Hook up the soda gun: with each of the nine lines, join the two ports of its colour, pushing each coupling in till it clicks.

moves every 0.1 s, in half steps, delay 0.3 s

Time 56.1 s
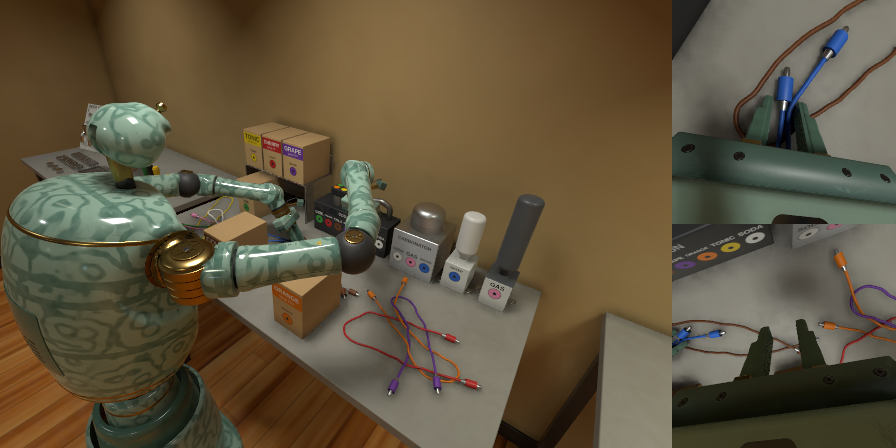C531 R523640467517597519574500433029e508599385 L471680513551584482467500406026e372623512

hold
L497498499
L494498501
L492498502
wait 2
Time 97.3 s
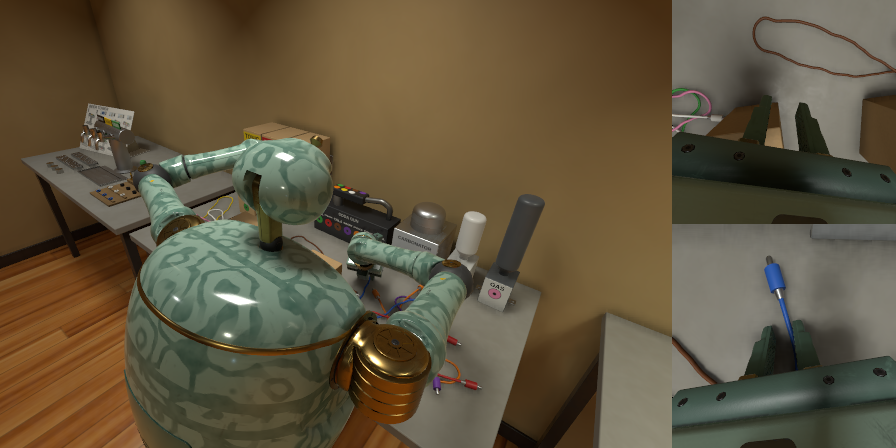C531 R530682465518586547593500464022e562616383 L452636493522597514554500416029e375596457

R498496497
R497486495e503482501
R501466495497502499500
R504452495494504501503
R508442502491508505500
R513438511487512505500
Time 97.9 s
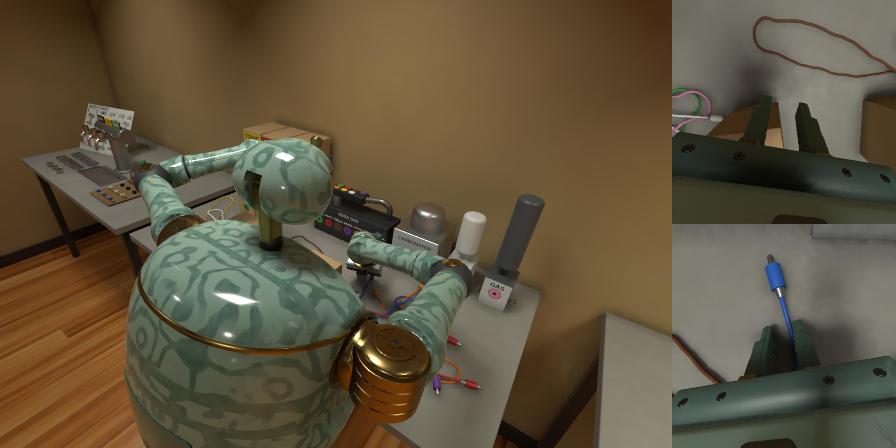C531 R529681465518586547594500465022e563614383 L452636493522597514554500416029e375596457

R516438516485514506500
R518442515485514506504
R514456512488510507500
R510472508493506504500
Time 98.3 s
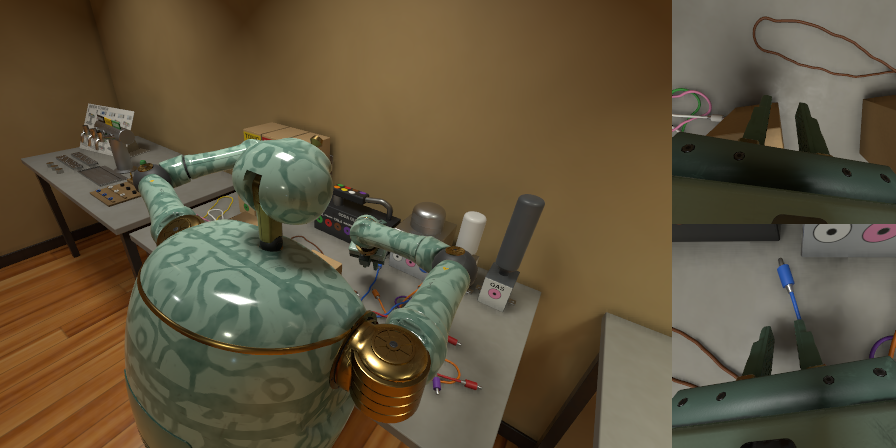C531 R531669465518590540591500459025e562607384 L452636493522597514554500416029e375596457

R505486504
R503494501500502500500
hold
hold
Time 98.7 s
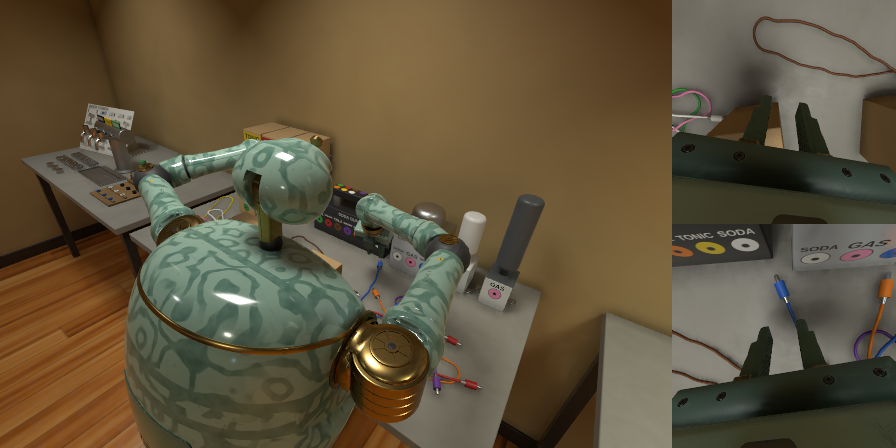C531 R534660468516594531588500453029e558602387 L452636493522597514554500416029e375596457

R506500503500492500500
R512500509500484500500
R519498512500480500500
R522498513497476499500
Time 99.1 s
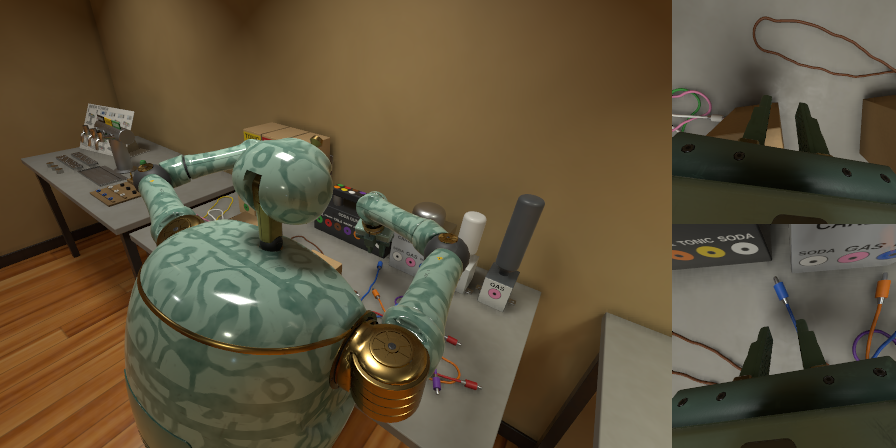C531 R535660469516594530588500452029e558601387 L452636493522597514554500416029e375596457

R516500511498478501500
R512500509500482500500
R508498505
hold
